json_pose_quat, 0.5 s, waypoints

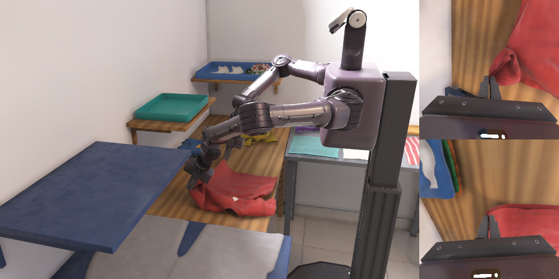R 563 -157 867, 28 7 -96, -96 2 -28, 3. L 631 174 882, 48 -9 -87, -88 -4 -48, 3. Base. Camera 161 1365 1624, 28 -88 -39, -96 -29 -3
{"right": {"position": [0.563, -0.157, 0.867], "rotation": [0.126, -0.696, 0.702, -0.077], "gripper": 0.003}, "left": {"position": [0.631, 0.174, 0.882], "rotation": [0.140, -0.691, 0.678, -0.210], "gripper": 0.003}, "base": [0.000, 0.000, 0.000]}

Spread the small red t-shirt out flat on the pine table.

{"right": {"position": [0.600, -0.158, 0.845], "rotation": [0.149, -0.688, 0.703, -0.100], "gripper": 0.000}, "left": {"position": [0.669, 0.178, 0.859], "rotation": [0.166, -0.685, 0.669, -0.235], "gripper": 0.005}}
